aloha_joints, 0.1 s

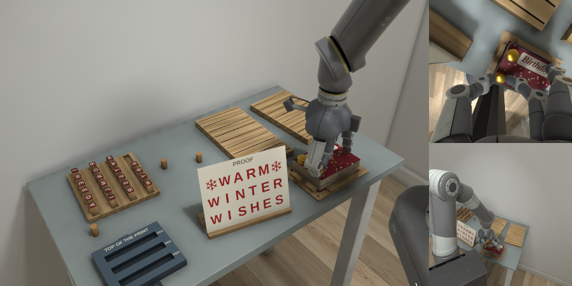R joints 19 12 -40 139 5 38 41, 245 -284 70, 0 0 -100, -51 -86 0, 19, tips 0 -23 175, 30 99 175, 0 20 177, -30 100 174. Torso joints 698. Base. Camera 445 464 692, 5 -80 -60, -100 -4 -2
[0.330, 0.202, -0.701, 2.432, 0.080, 0.662, 0.707, 0.13, 0.000, -0.023, 0.175, 0.030, 0.099, 0.175, 0.000, 0.020, 0.177, -0.030, 0.100, 0.174, 0.698, 0.000, 0.000, 0.000]

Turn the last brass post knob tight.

[0.246, 0.215, -0.794, 2.436, 0.122, 0.665, 1.099, 0.03, 0.000, -0.013, 0.172, 0.030, 0.096, 0.176, 0.000, 0.005, 0.171, -0.030, 0.094, 0.177, 0.698, 0.000, 0.000, 0.000]
